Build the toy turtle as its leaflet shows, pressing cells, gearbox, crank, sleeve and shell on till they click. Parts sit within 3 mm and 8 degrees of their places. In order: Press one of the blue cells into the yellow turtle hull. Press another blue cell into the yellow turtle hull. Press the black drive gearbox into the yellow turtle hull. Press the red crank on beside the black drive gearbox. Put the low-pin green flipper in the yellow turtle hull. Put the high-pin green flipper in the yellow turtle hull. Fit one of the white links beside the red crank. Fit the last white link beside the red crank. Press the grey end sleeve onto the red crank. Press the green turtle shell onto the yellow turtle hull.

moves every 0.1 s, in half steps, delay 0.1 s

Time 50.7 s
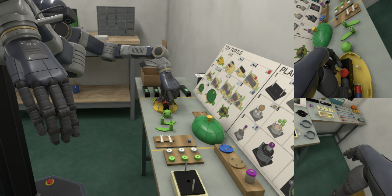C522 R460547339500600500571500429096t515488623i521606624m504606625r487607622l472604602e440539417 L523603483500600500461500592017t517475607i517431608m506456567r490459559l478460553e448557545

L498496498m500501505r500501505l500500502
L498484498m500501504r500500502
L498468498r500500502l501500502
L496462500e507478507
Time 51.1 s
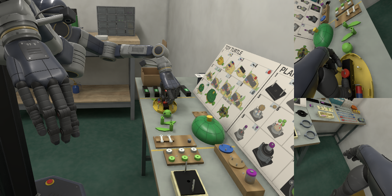C522 R460547339500600500571500429096t515488623i521606624m504606625r487607622l472604602e440539417 L523600483500600500461500592018t517476607i517430608m506456574r490460565l478461557e448557545

L498468500r500500501l500500502
L498482500l500500502
hold
L498498498
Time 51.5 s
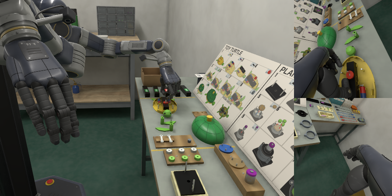C522 R460547339500600500571500429096t515488623i521606624m504606625r487607622l472604602e440540417 L523595483500600500461500592018t517476607i517430608m506456574r490460566l478461560e449553546

L498498498
L498496498
L498484498
L498474498
L498470498
L498474498
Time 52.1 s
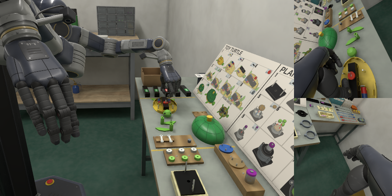C522 R460547339500600500571500429096t515488623i521606624m504606625r487607622l472604602e440539417 L523593483500600500461500592018t517476607i517430608m506456574r490460566l478461560e450552547

L496484500
hold
L498498500
hold
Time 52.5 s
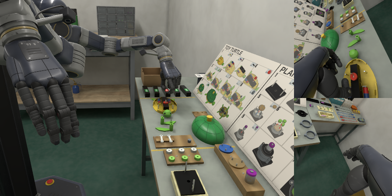C522 R460547339500600500571500429096t515488623i521606624m504606625r487607622l472604602e440539417 L523589483500600500461500592018t517476607i517430608m506456574r490460566l478461560e450551547

hold
L498498498t500502504i499497505
Lt501511513i498486514
Lt501524517i498473516
Lt499530512i500470509
Lt500525504
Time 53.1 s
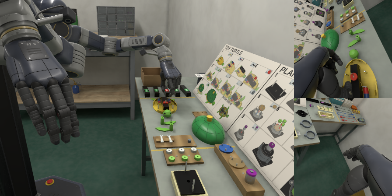C522 R460547339500600500571500429096t515488623i521606624m504606625r487607622l472604602e440539417 L523589483500600500461500592029t518482615i515420619m506456574r490460566l478461560e450551547

Lt498514499
Lt498506499i500498499
hold
hold
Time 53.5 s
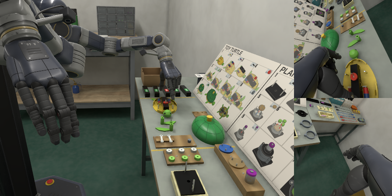C522 R460547339500600500571500429096t515488623i521606624m504606625r487607622l472604602e440539417 L523589483500600500461500592071t516511623i515395624m506456574r490460566l478461560e450551547

Li500497499
Lt500497501i500503501
L495490491500488500500t500489501i500512500
L494482483500474500500t500489501
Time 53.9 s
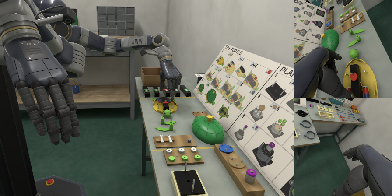C522 R460547339500600500571500429096t515488623i521606624m504606625r487607622l472604602e440539417 L523589483500600500460500592068t515511623i515399625m506456574r490460566l478461560e450551547

L491484471500458498500t500487500i500510499e495492509
L490494463500446498500t500489500i500510500e497488508
L489498459500440500500t500488500i500513500
L489500457500438500500t500487500i500513500
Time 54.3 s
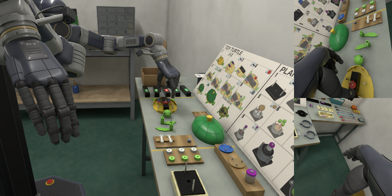C522 R460547339500600500571500429096t515488623i521606624m504606625r487607622l472604602e440539417 L522587477500600500432500573044t515495624i515415625m506456574r490460566l478461560e449549549

L489500457500436500500t500489500i500512500
L487500457500436500500t500490500i500512500
L487500457500438500500t500491500i500505500
L489500457500438498500t500491500i500505500
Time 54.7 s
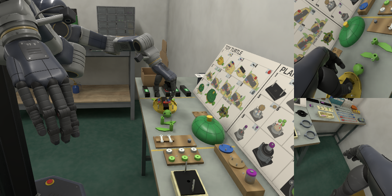C522 R460547339500600500571500429096t515488623i521606624m504606625r487607622l472604602e440540417 L519587468500600500406499534023t515481624i515431626m506456574r490460566l478461560e454549545

L489500459500436498500t500499499i500504499e549500432
L489500459500436500500t501487497i502518496m500500498r500500498l501500498e550496426
L489500459500438500500t500496500i500501500m500500501r500500501l501500500e547496416
L489500459500438500500t501487497i501510497m500500499r500500499l500500499e542500407
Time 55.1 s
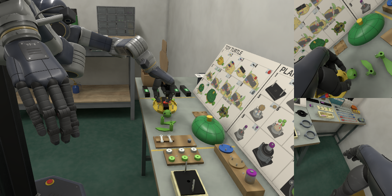C522 R460547339500600500571500429096t515488623i521606624m504606625r487607622l472604602e440540417 L518588459500600500401500488008t515472623i516441624m506457573r490460565l479461559e463549531

L489502459500438500500t500504502i499492502m500500501r500500501l500500501e535502403
L487506459500440500500t500503501i499494501e527502404
L490514467500454500500m500500501
L493526477502474500500
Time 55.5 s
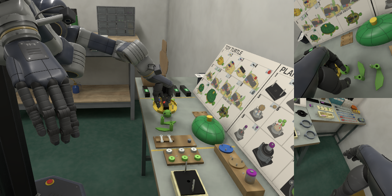C522 R460547338500600500571500429096t515488623i521606624m504606625r487607622l472604602e440540417 L516589450500600500416500446010t515471624i516436625m506456574r490460566l479461559e471550512

L495520489500488500500
L496508496500496500500
L498500500
hold
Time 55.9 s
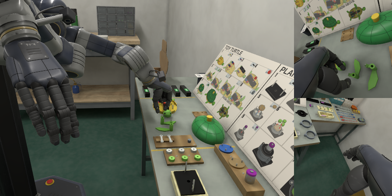C522 R460547338500600500571500429096t515488623i521606624m504606625r487607622l472604602e440539417 L515592448500600500421500439012t515472624i515434625m506456574r490460566l479461560e472551506

L500500498
L502518496
L505540491500498500500
L503544492
L500536496
